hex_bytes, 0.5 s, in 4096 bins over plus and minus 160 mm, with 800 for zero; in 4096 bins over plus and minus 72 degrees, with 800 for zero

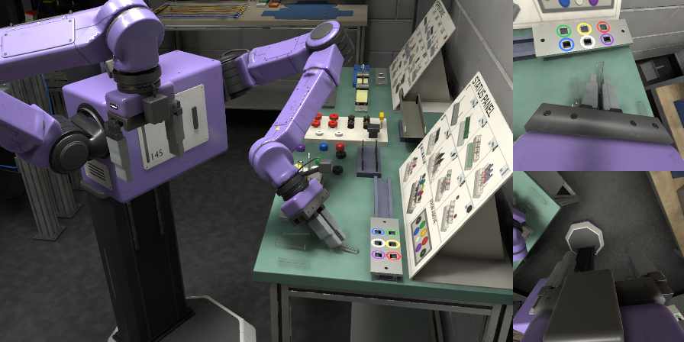R -185 391 745, 0 100 0, -67 0 -74, 94. L 133 653 867, 60 71 -38, -53 0 -85, 10. Camera 672, -2 49 87, 100 4 0

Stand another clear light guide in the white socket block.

80080080080080080000095B7396DE80F7747E7FF6
